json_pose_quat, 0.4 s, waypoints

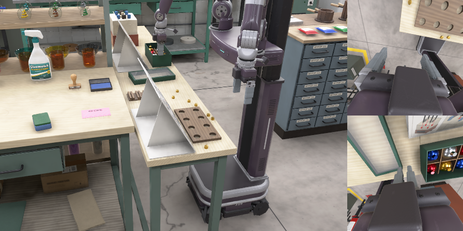R 366 -340 118, 0 -2 -100, 0 -100 2, 13. L 239 499 226, 0 0 -100, 0 -100 0, 94. Base. Camera 847 1645 841, -24 -84 -49, -96 26 2
{"right": {"position": [0.366, -0.340, 0.118], "rotation": [0.011, 1.000, 0.000, -0.001], "gripper": 0.013}, "left": {"position": [0.239, 0.499, 0.226], "rotation": [0.000, 1.000, 0.000, -0.001], "gripper": 0.094}, "base": [0.000, 0.000, 0.000]}

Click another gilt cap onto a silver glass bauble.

{"right": {"position": [0.359, -0.189, 0.088], "rotation": [0.005, 1.000, 0.001, -0.001]}, "left": {"rotation": [0.001, 1.000, 0.000, -0.001]}}
